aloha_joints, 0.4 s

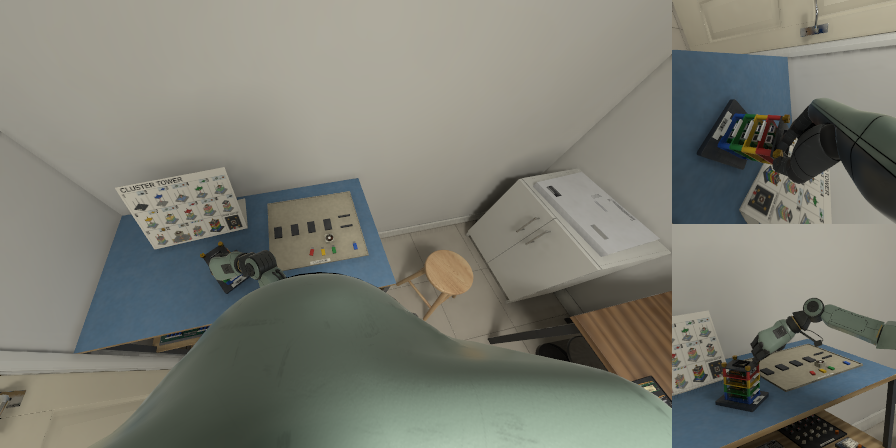R joints -26 -6 110 33 -57 -99, 499 305 157, 70 17 -69, -23 97 1, 3, tips 18 39 148, 23 69 150, 8 54 76, -13 52 68. Torso joints 826. Base. Camera 97 -14 941, 52 -11 -85, -20 -98 0
[-0.462, -0.105, 1.926, 0.577, -0.997, -1.721, 0.03, 0.018, 0.039, 0.148, 0.023, 0.069, 0.150, 0.008, 0.054, 0.076, -0.013, 0.052, 0.068, 0.826, 0.000, 0.000, 0.000]

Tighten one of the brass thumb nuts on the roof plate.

[-0.466, -0.102, 1.924, 0.566, -1.002, -1.715, 0.00, 0.024, 0.063, 0.140, 0.026, 0.049, 0.142, 0.009, 0.053, 0.076, -0.013, 0.052, 0.068, 0.826, 0.000, 0.000, 0.000]
